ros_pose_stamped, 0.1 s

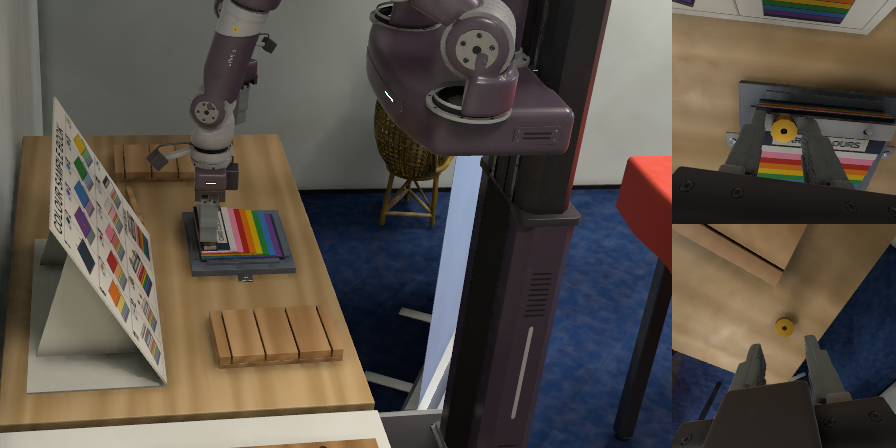R 343 -391 73, 1 0 -100, 63 -78 0, 43. L 432 47 62, 0 0 -100, -9 -100 0, 38. Base. Camera 627 1668 996, -22 -85 -49, -98 20 9
right_pose: {position: {x: 0.3431, y: -0.3915, z: 0.0732}, orientation: {x: 0.943, y: 0.334, z: 0.002, w: 0.002}}
right_gripper: {position: 0.0427}
left_pose: {position: {x: 0.4318, y: 0.0468, z: 0.0621}, orientation: {x: -0.999, y: 0.043, z: 0.000, w: 0.001}}
left_gripper: {position: 0.0384}
base: {forward: 0.0000, left: 0.0000, turn_left: 0.000}

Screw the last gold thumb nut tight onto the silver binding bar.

right_pose: {position: {x: 0.3455, y: -0.3910, z: 0.0453}, orientation: {x: 0.944, y: 0.330, z: 0.003, w: 0.003}}
right_gripper: {position: 0.0386}
left_pose: {position: {x: 0.4319, y: 0.0465, z: 0.0620}, orientation: {x: -0.994, y: -0.113, z: 0.000, w: 0.001}}
left_gripper: {position: 0.0388}
base: {forward: -0.0001, left: 0.0000, turn_left: 0.000}
